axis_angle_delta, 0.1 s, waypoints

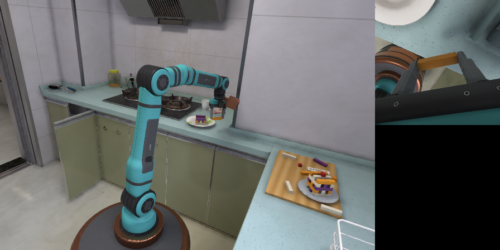R 675 -188 497, -1 -1 -100, 61 -79 0, 69. Base. Camera -697 -561 1030, 85 36 -39, 41 -91 6

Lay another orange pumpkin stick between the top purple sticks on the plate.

position: 6.1 9.8 -0.6; rotation: 0.08 -0.12 -0.99 4.5; gripper: 6.7
base: 0.0 0.0 0.0
